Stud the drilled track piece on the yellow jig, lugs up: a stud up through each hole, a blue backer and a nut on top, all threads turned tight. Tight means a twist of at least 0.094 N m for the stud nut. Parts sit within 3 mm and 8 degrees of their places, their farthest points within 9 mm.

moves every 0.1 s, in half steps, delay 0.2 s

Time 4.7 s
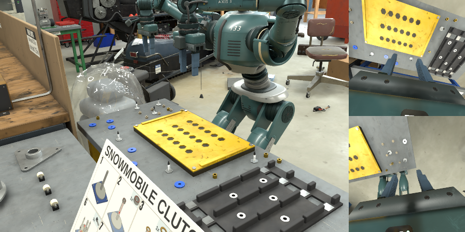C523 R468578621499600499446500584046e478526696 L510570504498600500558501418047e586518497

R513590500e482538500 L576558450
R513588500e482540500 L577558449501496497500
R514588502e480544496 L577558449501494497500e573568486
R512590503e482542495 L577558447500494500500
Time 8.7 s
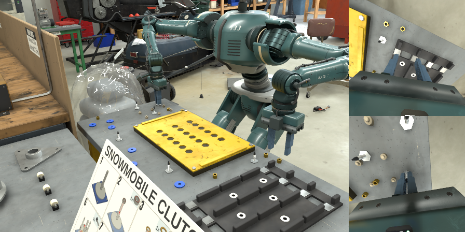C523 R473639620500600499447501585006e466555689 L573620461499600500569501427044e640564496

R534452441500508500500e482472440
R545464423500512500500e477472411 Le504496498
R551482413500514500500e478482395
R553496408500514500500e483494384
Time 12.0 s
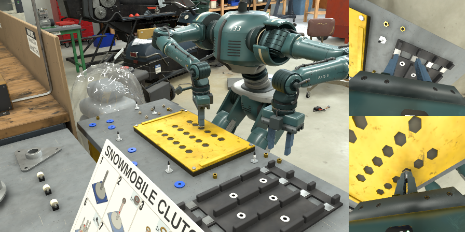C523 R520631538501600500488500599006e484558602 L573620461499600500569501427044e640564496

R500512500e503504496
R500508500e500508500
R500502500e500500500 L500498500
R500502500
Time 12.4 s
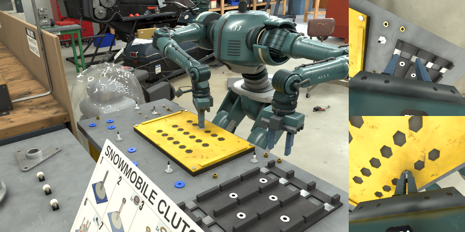C523 R520634538500600500488500599006e485558601 L573621461499600500569501427044e640563496

hold
hold
R500500500500500500516
hold
hold
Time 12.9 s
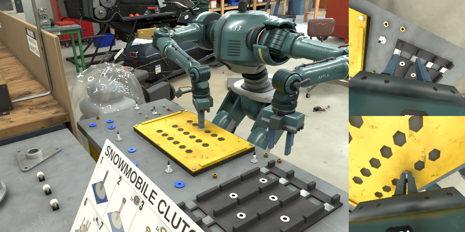C523 R520635538500600500488500599006e485558601 L573620461499600500569501427044e640563496

hold
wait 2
R500488500
R500474500
R497456504
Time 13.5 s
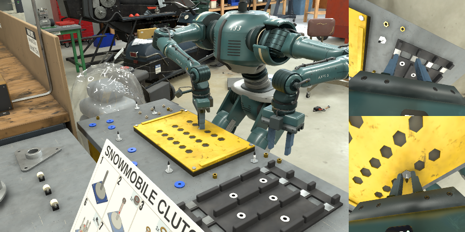C523 R520635538500600500488500599022e485558601 L573620461499600500569501427044e640563496

R489446510501502502500
R474460528500504500500
R457482548500504500503
R439496567500506500500e448484563
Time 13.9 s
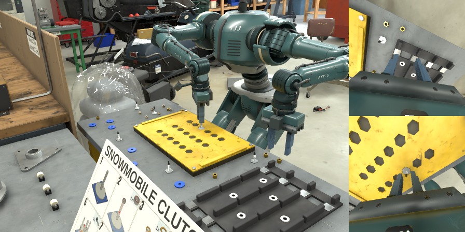C523 R519626539500600500489500599022e483554603 L573620461499600500569501427044e640563496

R429500579500508500500e442484582
R425500583502508499500e444490590
R425500583502506499500e453492590
R426500581500506500500e459492594
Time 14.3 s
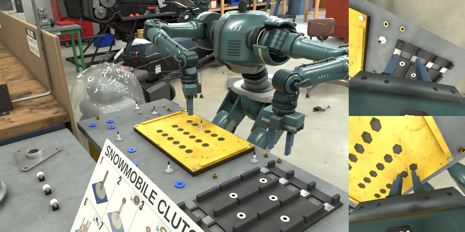C523 R508624552500600499493501600025e473550616 L573620461499600500569501427044e640563496

R425502583500508500500e465494597
R425502583502508499500e472496598
R425502583503508501500e479496599
R427500582503508501500e487498596
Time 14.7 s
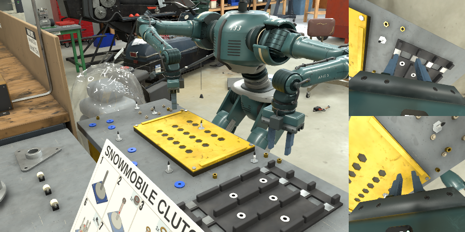C523 R494624567500600499497501600025e463549636 L573620461499600500569501427044e640563496

R429500579500508500500e494498597
R442504564500506500500
R458508545
R478518524
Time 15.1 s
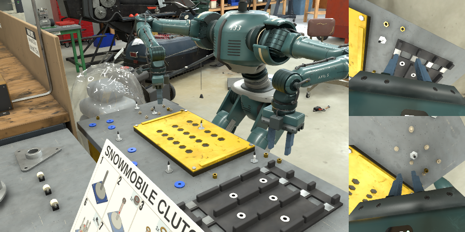C523 R476624587500600499504501600025e460548657 L573620461499600500569501427044e640563496

R491528509
R498524501
hold
R502502499500502500500
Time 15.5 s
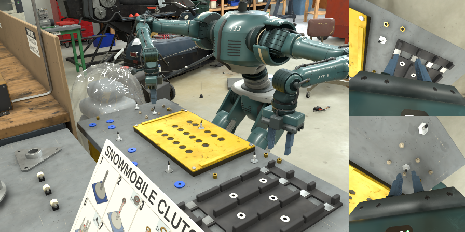C523 R470628593500600499505501600025e460550664 L573620461499600500569501427044e640564496

hold
hold
hold
R499502498
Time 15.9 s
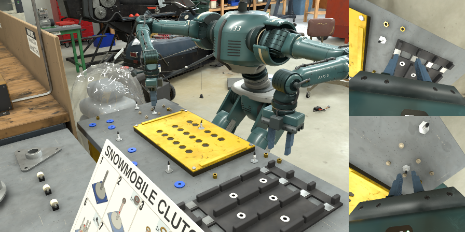C523 R470629593500600499506501600025e460551664 L573620461499600500569501427044e640564496

R497504499501500502500
R497516499
R497526499
R499538498
R500540500
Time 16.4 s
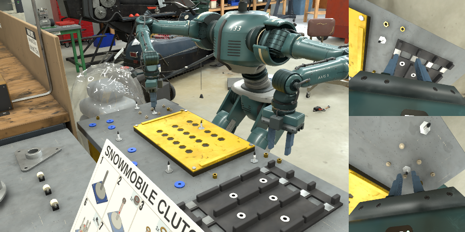C523 R470631593499600500506500600025e460552663 L573620461499600500569501427044e640564496

R500532500
R500518500
hold
R500502500
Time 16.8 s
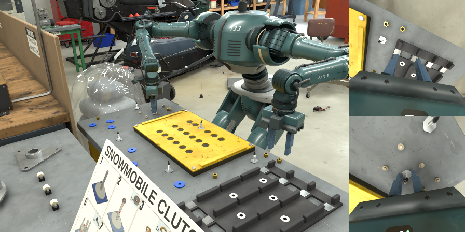C523 R470639593500600500506500600025e460556662 L573620461499600500569501427044e640564496

R500500500500500500475
hold
hold
hold
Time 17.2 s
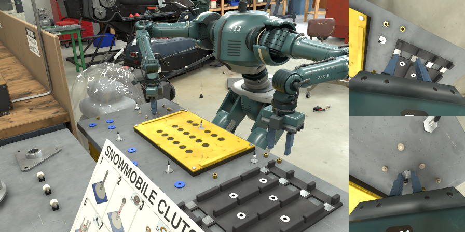C523 R470639593499600500506500600017e460556662 L573620461499600500569501427044e640564496

hold
hold
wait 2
R500488500
R503476496497500499500
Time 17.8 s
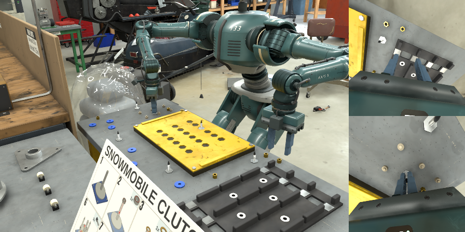C523 R470639593499600500506500600006e460556662 L573620461499600500569501427044e640564496

R508458485497498499500e502474495
R516450468500496500500
R528462444500494500500
R540484423500492500500
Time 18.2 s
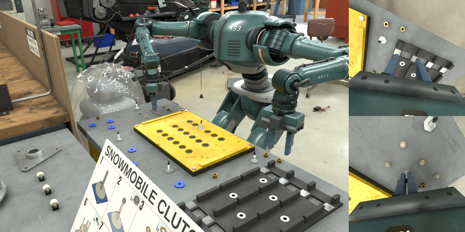C523 R471633591500600499505501600006e460554662 L573620461499600500569501427044e640564496

R546496411500490500500
R550498407500490500500e517500398
R549498405500490500500
R549500405500490500500
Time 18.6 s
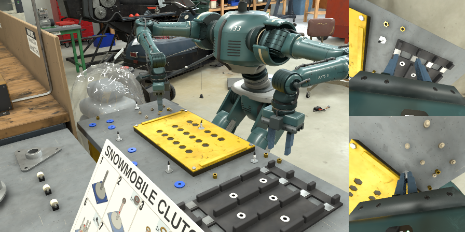C523 R479629574500600499499501600006e461552647 L573620461499600500569501427044e640564496

R549500405498490501500
R549498405498490501500
R548498407498490501500e547512415
R544500416498490501500e551506422
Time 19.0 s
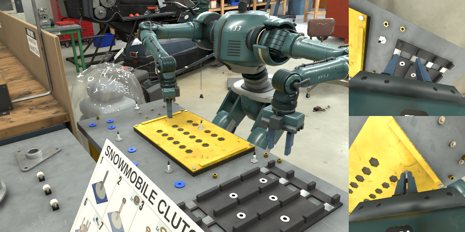C523 R490629554500600500492500600006e467554626 L573620461499600500569501427044e640564496

R533500435498492501500
R521502456
R510508480499498498500
R504516494
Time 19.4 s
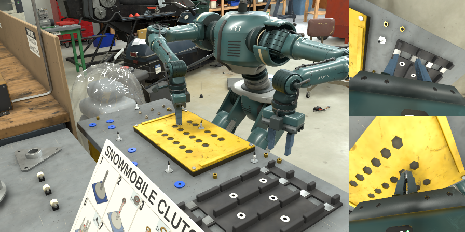C523 R498629538500600499485501599006e477556610 L573620461499600500569501427044e640564496

R500514500
R500506500
R500502500
hold
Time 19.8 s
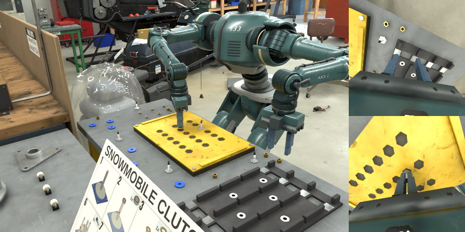C523 R499631537500600499485501599006e479558607 L573620461499600500569501427044e640564496

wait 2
R500500500501500502500
hold
R500502500501498502500
R500506500
R501510502
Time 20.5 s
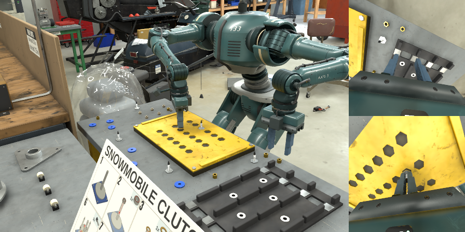C523 R499632536500600499485501599006e479558607 L573620461499600500569501427044e640564496

R500512500
R500512500
R500510500
R500506500
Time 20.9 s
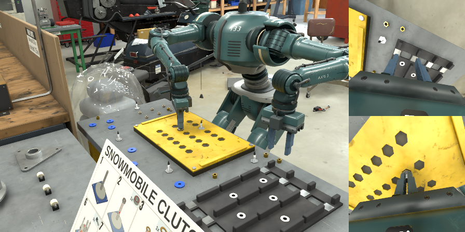C523 R499633537499600500484500599006e479559606 L573620461499600500569501427044e640564496

hold
hold
R500502500500500500516
hold
hold
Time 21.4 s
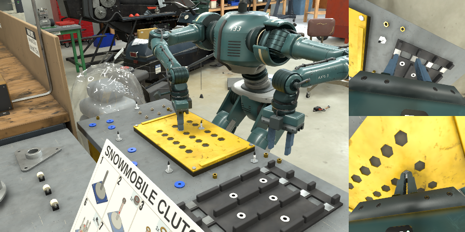C523 R499635537499600500484500599006e479560606 L573620461499600500569501427044e640564496

hold
hold
hold
hold
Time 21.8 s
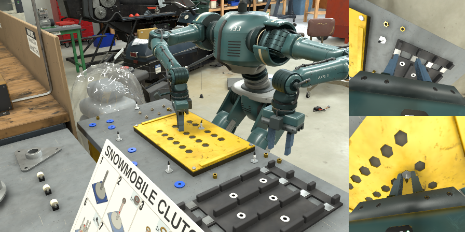C523 R499635537499600500484500599022e479560606 L573620461499600500569501427044e640564496

hold
R500490500499500498500
R500476500
R498456501
R496444506502500499500
R485456523
R470478544500500500503e469474542
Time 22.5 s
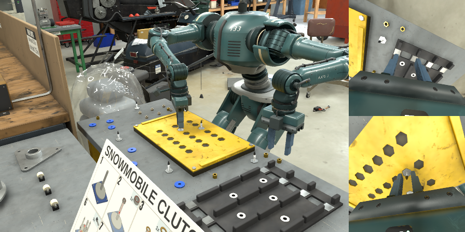C523 R499632537500600499484501599022e479558607 L573620461499600500569501427044e640564496

R456494564
R445498578
R438502588
R438500588
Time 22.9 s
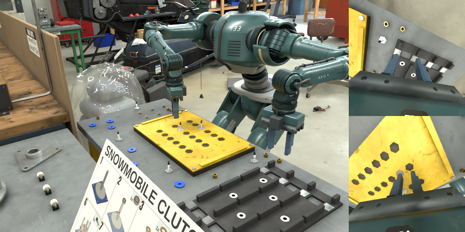C523 R494624545500600499484501599022e473553616 L573620461499600500569501427044e640564496

R440500587502500499500e466492590
R438500588e472490594
R439502590e479492590
R437502591e485498592
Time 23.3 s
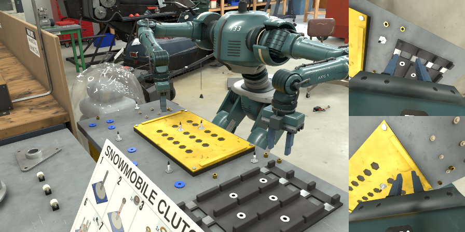C523 R482624561500600499484501599025e464551635 L573620461499600500569501427044e640564496

R438500588e491498591
R438502588e496502593
R438502588e503500592
R438500588
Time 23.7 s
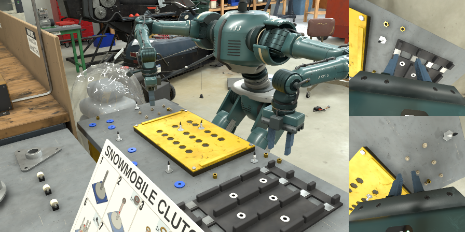C523 R468624582500600499484501599025e460550655 L573620461499600500569501427044e640563496

R439500585
R446502580
R457506563
R471510541
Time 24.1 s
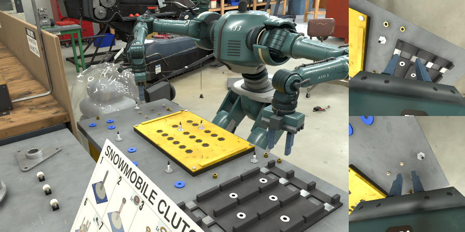C523 R455624601500600499484501599025e462551674 L573620461499600500569501427044e640563496

R485520519
R495526507
R499522503
R500510500
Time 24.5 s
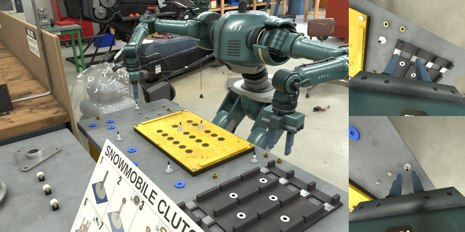C523 R448626611500600499484501599025e463553682 L573620461499600500569501427044e640563496

hold
hold
hold
R500502500
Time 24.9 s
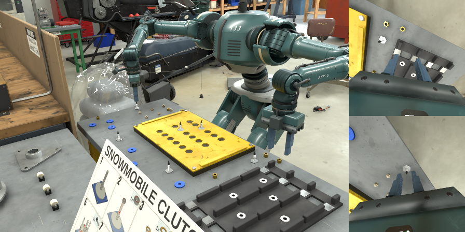C523 R448629611500600500484500599025e463555682 L573620461499600500569501427044e640563496

R499504498
R499514498e499500498
R499526498e498504496
R500538500e497512495
R500542500e497516495
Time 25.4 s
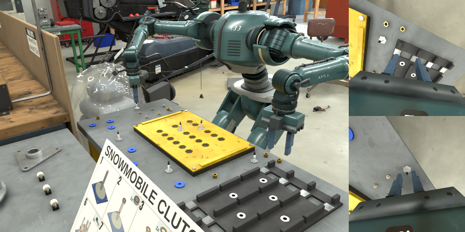C523 R448631611500600500484500599025e463555681 L573620461499600500569501427044e640563496

R500532500e498512496
R500518500e499506498
Re500498500
hold
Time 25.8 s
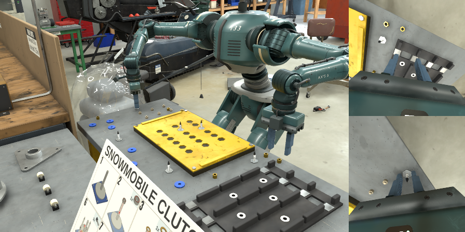C523 R448639610500600500484500599025e463558680 L573620461499600500569501427044e640563496

hold
R499500498500500500475
hold
R500500500
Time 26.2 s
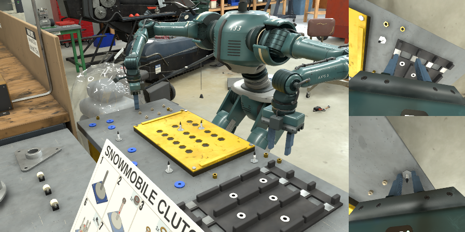C523 R448639611500600500484500599024e462557679 L573620461499600500569501427044e640563496

hold
hold
hold
hold
hold
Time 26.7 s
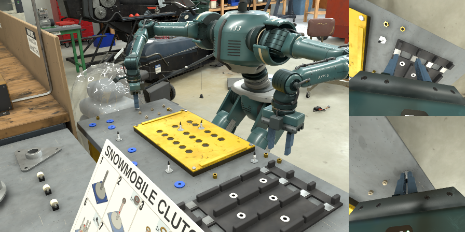C523 R448639611500600500484500599006e462557679 L573620461499600500569501427044e640563496

R502488495498500501500
R506476486
R516458463
R524450439500498500500
R533462417
R539484406500498500500e488488412
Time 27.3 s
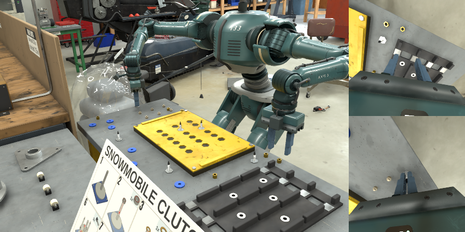C523 R449634607500600499484501599006e462556678 L573620461499600500569501427044e640563496

R541496402500498500500
R540498400500496500500
R542500399
R540500400500498500500
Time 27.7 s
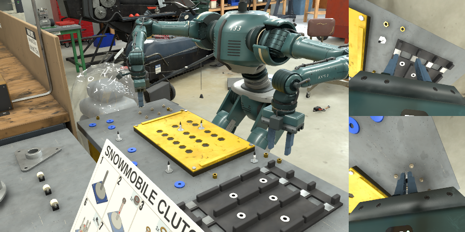C523 R457629588499600499482501598006e460553661 L573620461499600500569501427044e640563496

R540498400498498501500e518500404
R541500402498498501500
R540498400498498501500
R540500400500496500500
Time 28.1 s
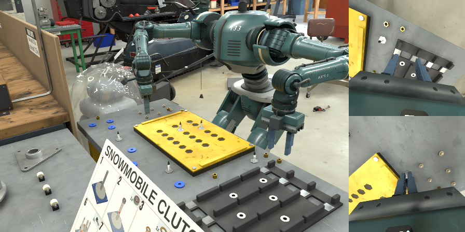C523 R464629570500600500481500598006e462555640 L573620461499600500569501427044e640563496

R539498403
R537500411498498501500
R527500431e542508435
R517502454e532504456
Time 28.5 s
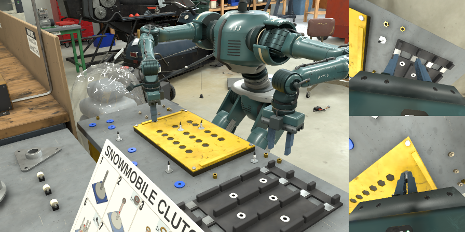C523 R474629546500600500479500598006e470558619 L573620461499600500569501427044e640563496

R508508476e518504478
R503516492
R500512500
R500506500
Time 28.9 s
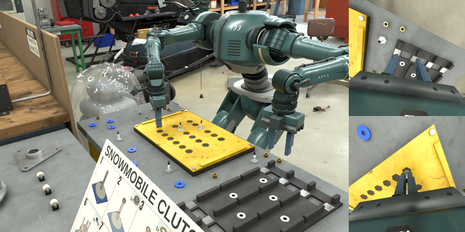C523 R478630535500600499478501598006e477560609 L573621461499600500569501427044e640563496

hold
R500502500
hold
hold
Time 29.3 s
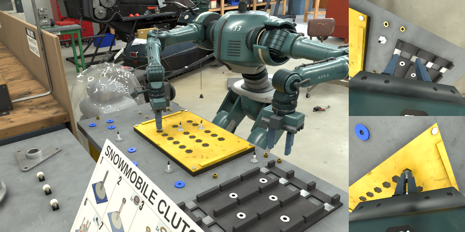C523 R478631535500600499478501598006e477560609 L573620461499600500569501427044e640564496

hold
R500500500502498499500
R501500502
R501502502
R501506502500498500500
R500510500
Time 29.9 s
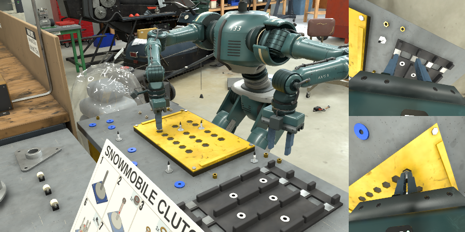C523 R478632535500600500477500597006e477561609 L573620461499600500569501427044e640564496

R500510500
R500510500
R500510500
hold
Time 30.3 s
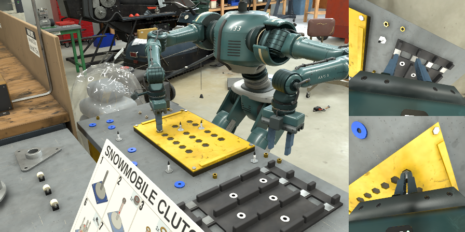C523 R478633535500600500477500597006e477562609 L573620461499600500569501427044e640564496

hold
R500500500
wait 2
R500500500500500500516
hold
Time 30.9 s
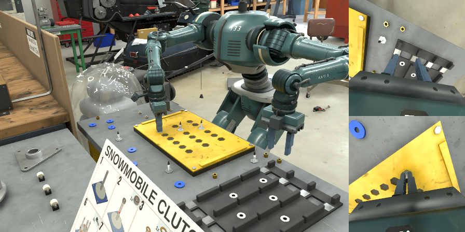C523 R478635535500600500477500597006e478563609 L573620461499600500569501427044e640564496

hold
hold
hold
hold
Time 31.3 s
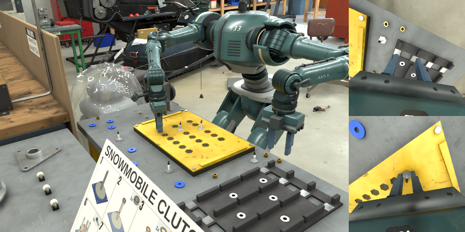C523 R478635535500600500477500597022e478563609 L573620461499600500569501427044e640564496

R500490500 L499502503500500500480
R500476500 L495504507
R497450504500498500500 L488510521
R491432509500496500500 L479516535
R471434527500488500500 L470520548
R454452547500478500500e467466547 L464522558
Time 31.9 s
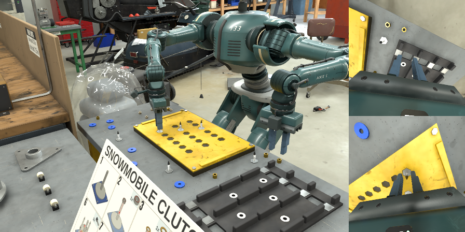C523 R478629535500600500476500597022e477560609 L572621463499600500569501427024e640563496

R438474564502468499500e462478563 L461524561
R429490573502464499500e461492570 L464522558
R422500578502462499500e463502574 L471520545
R421502576500462500500e468502571 L482514531
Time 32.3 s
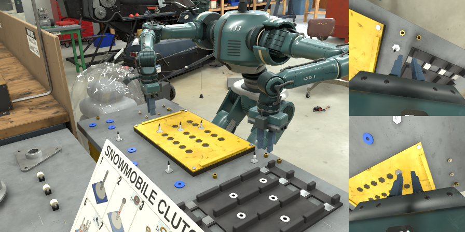C523 R470618544500600499462501592022e471553619 L565626474499600499569500427024e637561494

R423502575500462500500e474498570 L490510516
R424502577500462500500
R424500577500460500500 L500502500
R425500574500462500500 L500502500
